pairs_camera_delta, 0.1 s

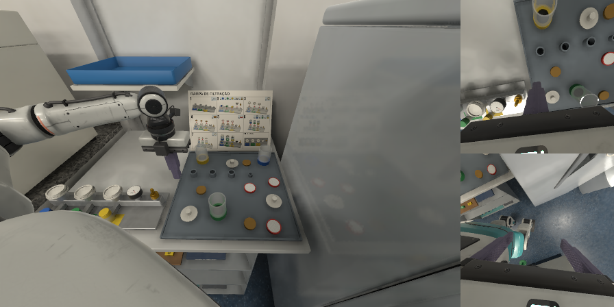R 255 237 23, 0 76 64, 85 34 -40, 128. L -186 72 537, 0 77 64, 100 3 -3, 0. Base. Head 31 40. Camera 1375, 0 -77 -64

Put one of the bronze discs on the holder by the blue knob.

L: position x=+7 y=+2 z=+3 rotation rx=+0.0 ry=+0.4 rz=+0.3 grip=+40 | base forward=+0 left=+0 turn_left=+0.0
